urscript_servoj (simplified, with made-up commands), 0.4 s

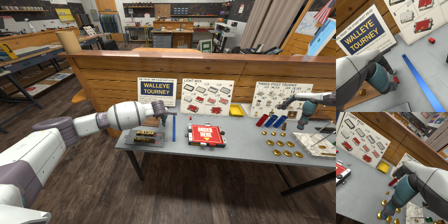R joints 25 73 -1 106 67 -72 17, 620 -559 292, 0 0 -100, 100 0 0, 119, tips 21 -14 152, 30 130 154, 6 130 155. L joints 70 39 -78 101 31 -72 72, 726 114 52, 0 0 -100, -100 -9 0, 17, tips 21 -32 153, 23 -84 155, 9 -55 93. Torso joints 551. Base. Head 7 42. Camera 135 10 688, 74 9 -67, 12 -99 0
right: servoj([0.4425, 1.2721, -0.0144, 1.8574, 1.1683, -1.2621, 0.2925])
right: rq_move(0)
right: set_thumb([0.021, -0.014, 0.152])
right: set_index([0.030, 0.130, 0.154])
right: set_middle([0.006, 0.130, 0.155])
left: servoj([1.2233, 0.6881, -1.3655, 1.7583, 0.5349, -1.2568, 1.2522])
left: rq_move(219)
left: set_thumb([0.021, -0.032, 0.153])
left: set_index([0.023, -0.084, 0.155])
left: set_middle([0.009, -0.055, 0.093])
set_torso([0.551])
set_base([0.000, 0.000, 0.0000])
set_head([0.1230, 0.7330])

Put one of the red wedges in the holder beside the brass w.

left: servoj([1.2085, 0.6797, -1.3674, 1.7470, 0.5150, -1.2552, 1.2689])
left: rq_move(220)
left: set_thumb([0.021, -0.033, 0.153])
set_base([0.000, 0.000, 0.0001])
